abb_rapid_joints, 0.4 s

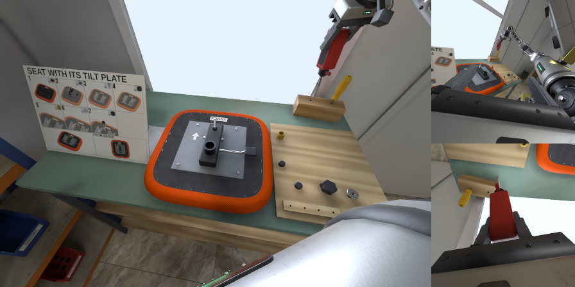R joints 84 70 -57 69 73 -95 6, 498 -556 322, 33 -11 -94, 20 98 -4, 42. L joints 1 44 48 122 -41 92 -24, 276 279 416, 21 -98 -7, -96 -22 17, 110. Torso joints 469. Base. Head -21 50. Camera 112 -28 517, 60 -23 -77, -36 -93 0
T_ROB_R: MoveAbsJ [84.4,69.9,-57.3,69.3,72.6,-95.1,6.1], vmax, fine, tool0;
T_ROB_R: g_MoveTo 41.7;
T_ROB_L: MoveAbsJ [1.3,43.7,48.1,121.9,-41.2,91.9,-23.7], vmax, fine, tool0;
T_ROB_L: g_MoveTo 110.0;
Set_torso [468.8];
Set_base [0.0,0.0,0.0];
Set_head [-21.2,50.0];

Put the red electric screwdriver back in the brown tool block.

T_ROB_R: MoveAbsJ [85.1,62.9,-59.8,48.2,63.9,-81.8,11.8], vmax, fine, tool0;
T_ROB_R: g_MoveTo 1.3;
T_ROB_L: MoveAbsJ [1.3,43.7,48.2,121.8,-41.2,92.0,-23.7], vmax, fine, tool0;
